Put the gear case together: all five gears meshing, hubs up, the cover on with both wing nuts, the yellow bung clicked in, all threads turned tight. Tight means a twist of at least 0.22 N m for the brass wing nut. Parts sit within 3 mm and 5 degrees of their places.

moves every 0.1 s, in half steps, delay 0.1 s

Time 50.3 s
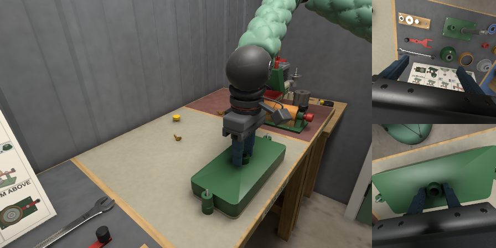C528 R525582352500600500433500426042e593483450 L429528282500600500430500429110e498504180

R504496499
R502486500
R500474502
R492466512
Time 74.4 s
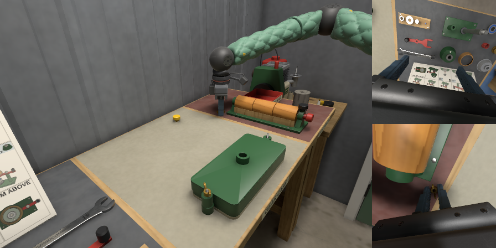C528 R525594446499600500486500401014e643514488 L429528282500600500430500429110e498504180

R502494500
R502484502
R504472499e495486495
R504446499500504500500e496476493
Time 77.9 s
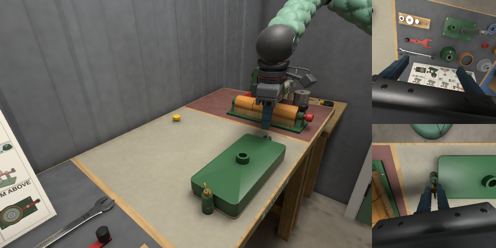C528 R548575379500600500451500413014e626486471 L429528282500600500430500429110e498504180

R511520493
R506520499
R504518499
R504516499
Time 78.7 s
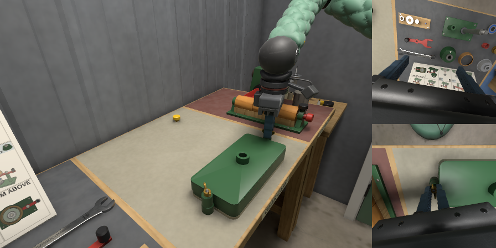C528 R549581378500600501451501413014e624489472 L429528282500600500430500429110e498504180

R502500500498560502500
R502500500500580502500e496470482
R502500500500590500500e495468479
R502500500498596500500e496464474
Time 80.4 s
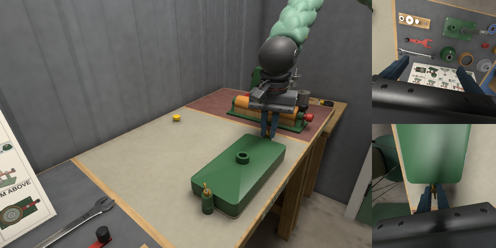C528 R549582378500600500413500549024e626468459 L429528282500600500430500429110e498504180

hold
hold
R500490502
R497480503
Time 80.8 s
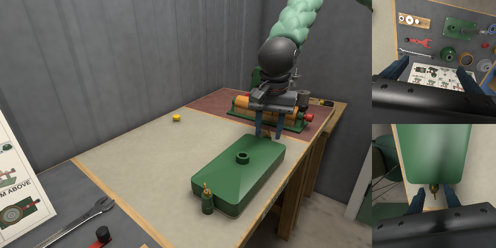C528 R549582378500600500413500549043e626468459 L429528282500600500430500429110e498504180

R487478495500496502500
R475486481500486500500e466506487
R466496479500480500500e454514488
R462500488500478500500e456520496
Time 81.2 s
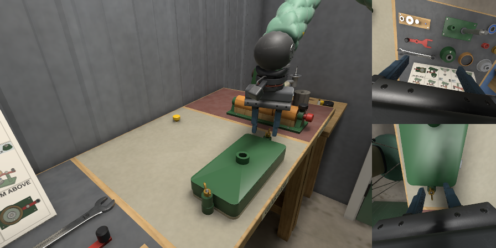C528 R545579376500600500410500543043e624467458 L429528282500600500430500429110e498504180

R468498505500478500500e471524507
R478496519500476502500e487526515
R491498531498476502500e503528522
R503498540498478500500
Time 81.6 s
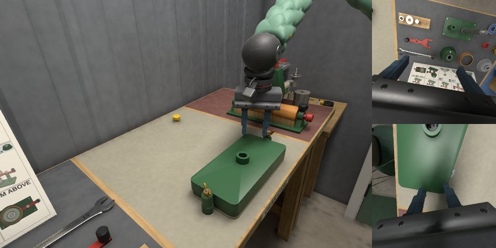C528 R538579379500600500403500525043e621472460 L429528282500600500430500429110e498503180

R515498540500478500500
R525498529502476502500
R533498511502476502500
R535498492500478500500
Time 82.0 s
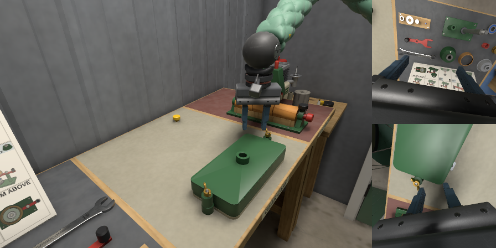C528 R542579384499600500400499508042e627476466 L429528282500600500430500429110e498504180

R531498474500478498500
R526498461500478500500e477500489
R514498452500476500500e463496482
R502496448500476500500
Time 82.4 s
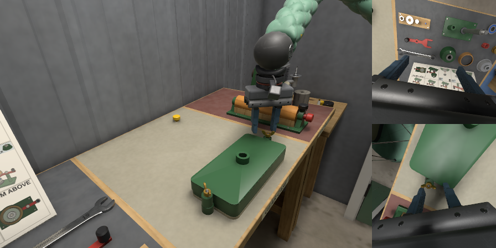C528 R547579379499600500400499494043e626476466 L429528282500600500430500429110e498504180

R488498456500478500500
R477498470500478500500
R471498490500478500500
R471498507500478500500
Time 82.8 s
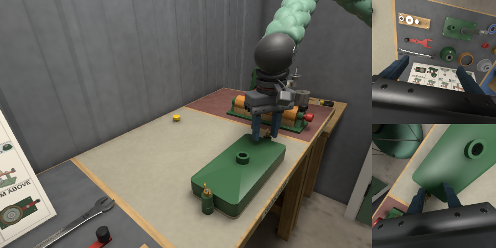C528 R543579371500600500403500477043e618476462 L429528282500600500430500429110e498504180

R474498522498478500500
R483498535498478500500e504526518
R497498540500478502500
R510496537502476502500
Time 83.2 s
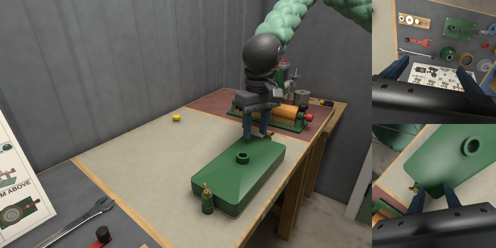C528 R538579376500600500408500462043e617481464 L429528282500600500430500429110e498504180

R524496523500476500500
R535498508500478500500
R541498493500478500500
R544498476502476500500
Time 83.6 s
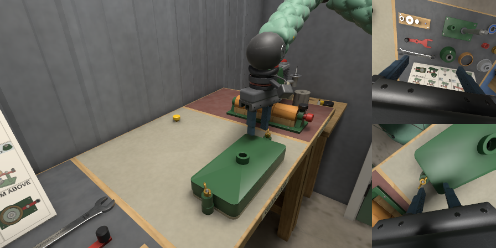C528 R543579380500600500415499447043e623484469 L429528282500600500430500429110e498504180

R535498463502476500500e482498492
R527498455500478500500e470496484
R512498454500478500500e462502484
R496498464500478500500e458510485
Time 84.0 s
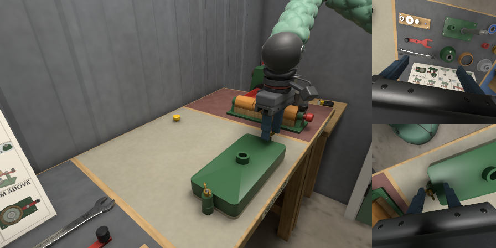C528 R549579372499600500426500433043e622483468 L429528282500600500430500429110e498504180

R480498476500478498500e458516489
R469498491498478500500e466520493
R464498506498476500500e476524501
R468498524500476500500
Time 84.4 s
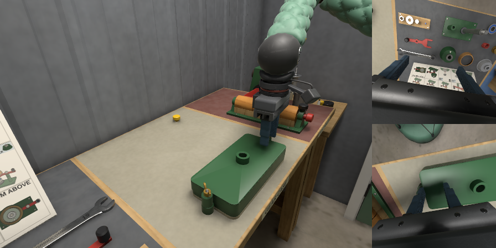C528 R543579369500600500440500420043e614485466 L429528282500600500430500429110e498504180

R479498532500478502500
R493498534500478502500
R511498530500478500500
R528496522500478500500
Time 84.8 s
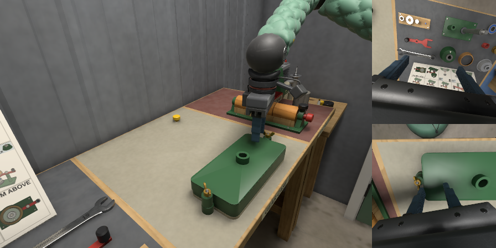C528 R541579374500600500452500412042e616489469 L429528282500600500430500429110e498504180

R542496511500478500500e524510517
R549498499500476500500e521504512
R550498486500476500500
R545498473502478500500
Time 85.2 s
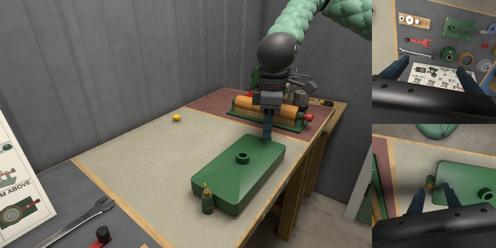C528 R550579375500600500470499405043e623491473 L429528282500600500430500429110e498504180

R531498466502478500500
R510498465500478500500
R493498469498478500500
R478498476500478500500e458510485
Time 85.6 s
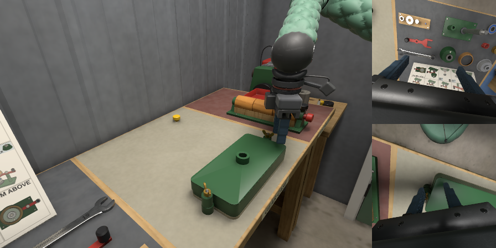C528 R553579369499600500484500401043e620491472 L429528282500600500430500429110e498504180

R466498487500478500500e462512488
R463498500500476500500e470518495
R467498516498476500500e487524505
R479498525498478500500
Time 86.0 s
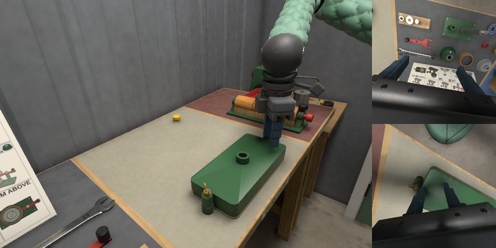C528 R546579368500600500501500400043e614493469 L429528282500600500430500429110e498504180

R497498533500478500500
R516498535500478502500
R531496530500476502500
R544498523500476500500
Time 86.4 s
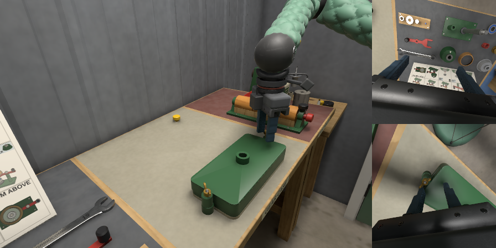C528 R546579374500600499517500401043e618497473 L429528282500600500430500429110e498504180

R552498511502478500500e528508516
R552498496502478500500e518500508
R528496498500482500500
R491498512
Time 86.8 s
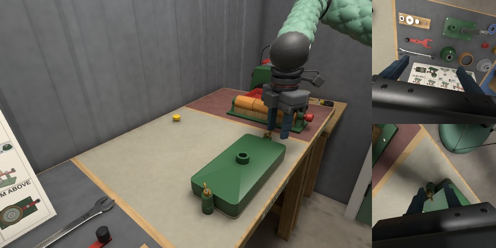C528 R555579376500600500534500406043e625498477 L429528282500600500430500429110e498504180

R468504520
R468514511
R482514500
hold
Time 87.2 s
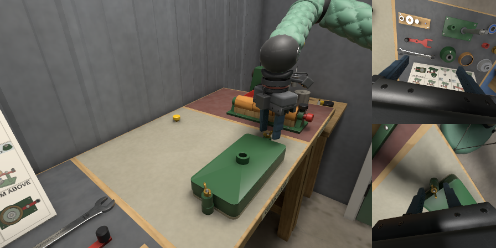C528 R549581378500600499535499406043e624501478 L429528282500600500430500429110e498504180

hold
hold
hold
R502498500500500500460
R502498500500500500460
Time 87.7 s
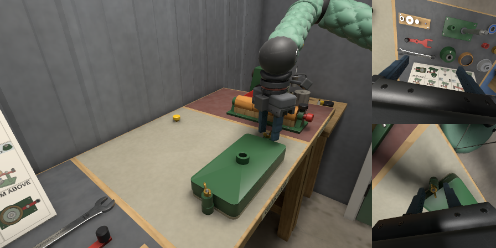C528 R549582378500600500535500406043e623501477 L429528282500600500430500429110e498504180

R502498500500500500460
R502498500500500502468
hold
hold
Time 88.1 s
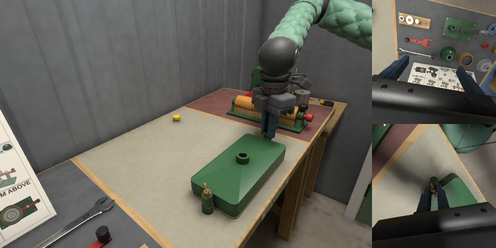C528 R549582378500600500535500406014e623501477 L429528282500600500430500429110e498504180

R504496499500516500500e495494495
R504496499500544500500
R504496499500570500500e495476487
R504496499500588500500
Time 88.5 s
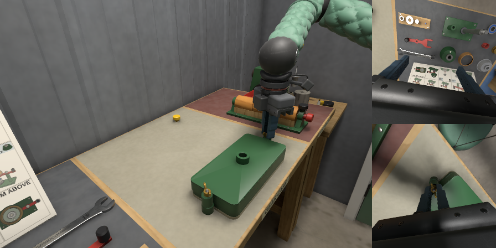C528 R549582378499600500521500402014e623500477 L429528282500600500430500429110e498504180

R502496500500594500500e496468484
R504496499500596500500
R504496499500598500500e497464480
R504496499500598500500e497462480
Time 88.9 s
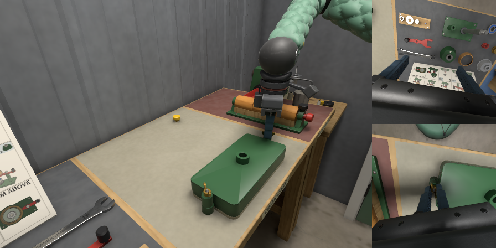C528 R549582378499600500456500410014e624492474 L429528282500600500430500429110e498504180

R502496500498598500500e497462478
R502496500498600500500
R502496500500592500500e497466478
R502496500500584500500
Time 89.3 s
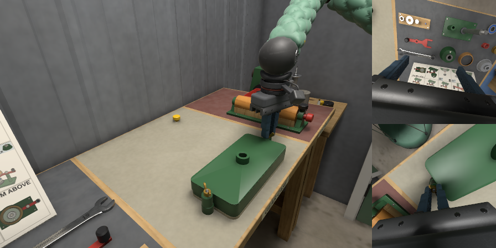C528 R549582378500600500408500461013e625484470 L429528282500600500430500429110e498504180

R502496500500562500500
R502496500500532500500e493486489
R502496500500512500500
hold
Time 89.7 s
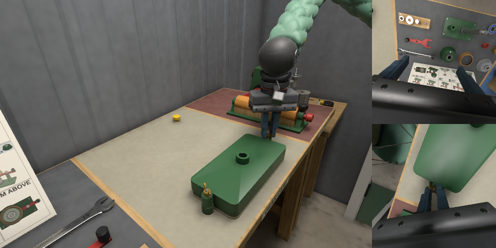C528 R549582378500600500400500502013e625478466 L429528282500600500430500429110e498504180

hold
R502496500500504500531
hold
hold
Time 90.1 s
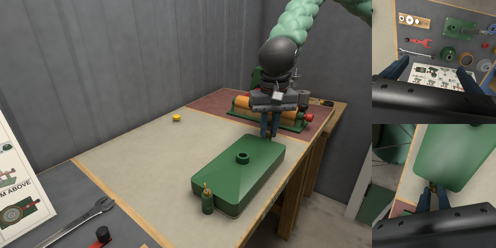C528 R549582378500600500400500504028e625478466 L429528282500600500430500429110e498504180

hold
R504492501
R504480501
R497470507
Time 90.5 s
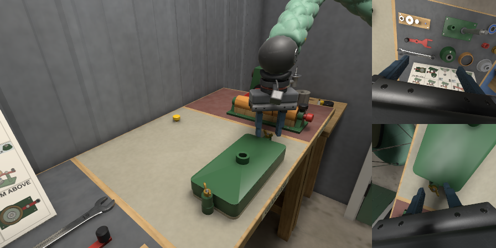C528 R549581378500600500400500505044e625477466 L429528282500600500430500429110e498504180

R483466516
R462470533
R440480551e489516507
R426490564e481522506
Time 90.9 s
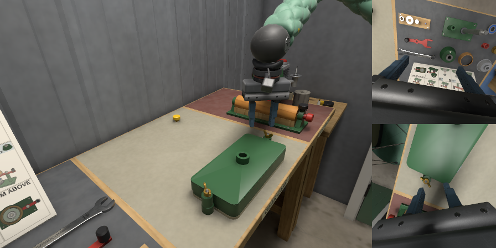C528 R543575383500600500400500505044e628477467 L429528282500600500430500429110e498504180

R420494570e475526508
R420496572e471530507
R420496572e468530503
R420498572e464532502
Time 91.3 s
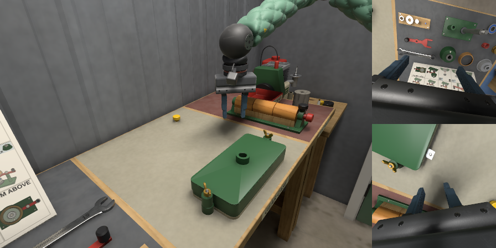C528 R526574398500600500400500505044e625482469 L429528282500600500430500429110e498504180

R420498570e461530501
R418496570e456530498
R418498572e454532494
R420498570e451532493
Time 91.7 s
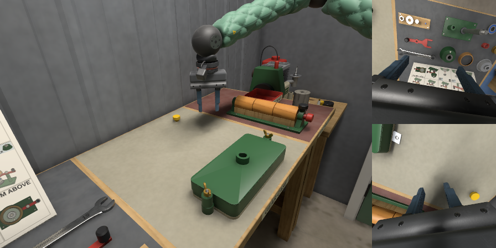C528 R508574413501600500400501505044e619487469 L429528282500600500430500429110e498504180

R420498570e449534491
R420500570500498502500e444536488
R421508569e441540485
R435518558
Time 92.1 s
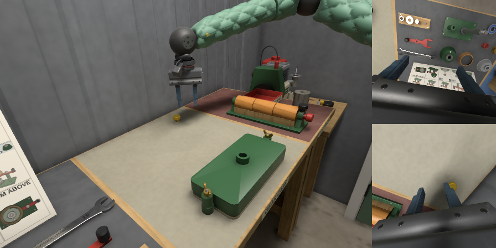C528 R490575428500600499400500504044e610493468 L429528282500600500430500429110e498504180

R449528545
R469530528
R487526513
R499514504
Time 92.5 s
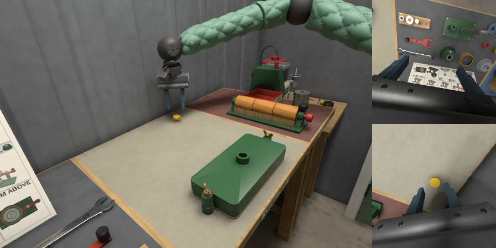C528 R480581437500600499400500504044e602500466 L429528282500600500430500429110e498504180

R502504500
hold
hold
hold
R504506499
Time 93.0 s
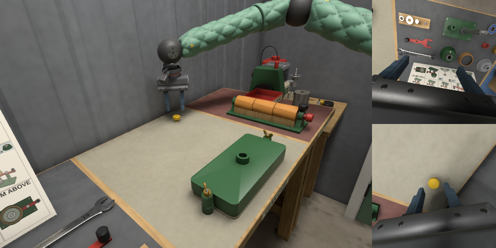C528 R480582437500600500400500504044e601501466 L429528282500600500430500429110e498504180

R504516499
R504528499
R502534500
R502530502
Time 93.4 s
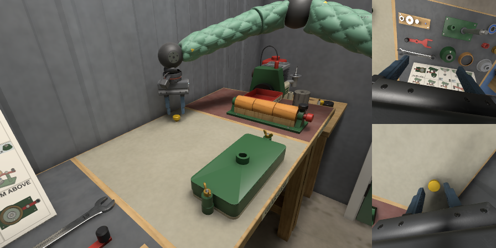C528 R480587437500600500400500504044e601503467 L429528282500600500430500429110e498504180

R502518502e482512494
Re484506493
hold
hold
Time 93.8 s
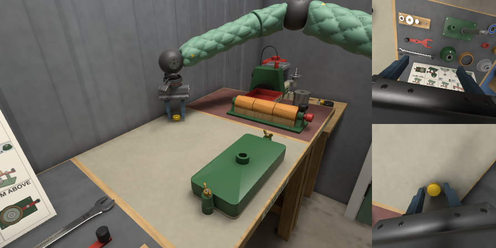C528 R480591437500600500400500504044e600505467 L429528282500600500430500429110e498504180

hold
R502498500500500500460
R504498499500500500460
R504496499500500500460
R502496500500500500468
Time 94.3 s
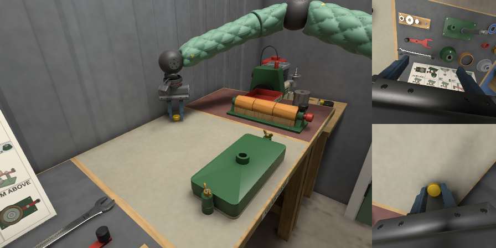C528 R480591437500600500400500504028e600505467 L429528282500600500430500429110e498504180

R502494500
R502484500
R504470499
R505448495
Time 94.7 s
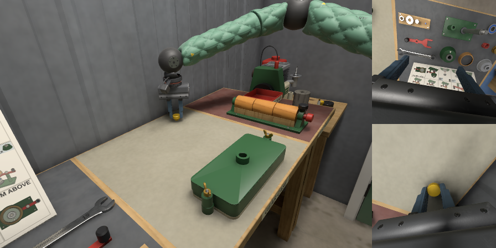C528 R480589437500600500400500504028e600504467 L429528282500600500430500429110e498504180

R509432488
R517432476
R526442461
R534456443e503470487
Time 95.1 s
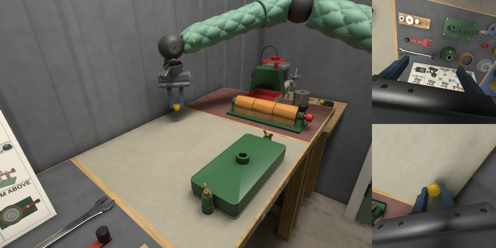C528 R482577433500600500400500504028e603499466 L429528282500600500430500429110e498504180

R541468427e503470485
R546480416500500500500e501476487
R553488408e499480488
R554494406e495482487
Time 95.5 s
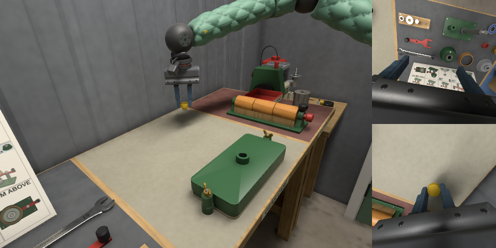C528 R491571417500600500400500504028e606491464 L429528282500600500430500429110e498504180

R554498406e490482484
R554498406
R554498404
R554498404e482482475
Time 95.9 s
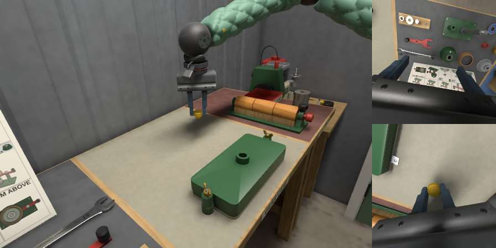C528 R502571396500600500400500504028e607485461 L429528282500600500430500429110e498504180

R554498406e479478472
R556498403e477480470
R554496406e474482469
R552496406e472482465
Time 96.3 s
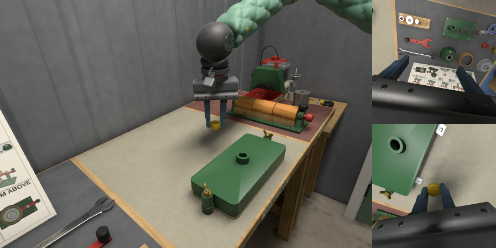C528 R513571376500600500400500504028e605479456 L429528282500600500430500429110e498504180

R551498408e469482464
R546498422
R537498438
R526498459
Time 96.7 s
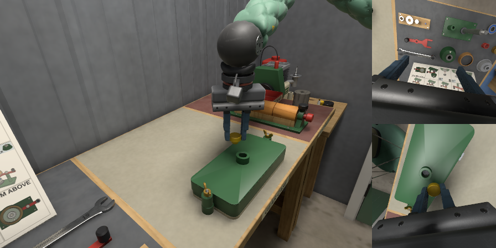C528 R523571358500600500400500504028e601473449 L429528282500600500430500429110e498504180

R517498476
R509496488
hold
hold
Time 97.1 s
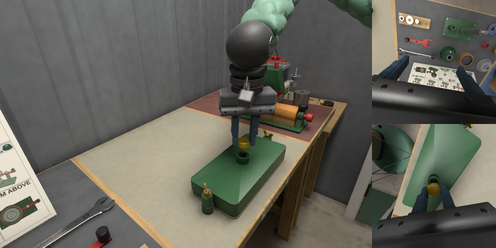C528 R525571353500600500400500504028e599472446 L429528282500600500430500429110e498503180

hold
R501506496
R502514489
R502518491
R502518498e482508492
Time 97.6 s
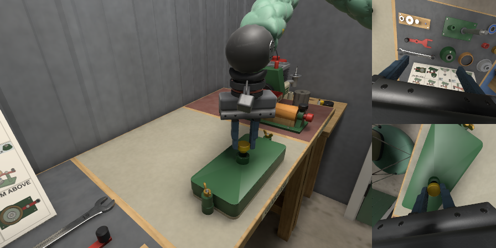C528 R525574352500600500400500504028e598473446 L429528282500600500430500429110e498504180

R502518502e484508493
R502518502e483512496
R502520500e481518498
R502526500
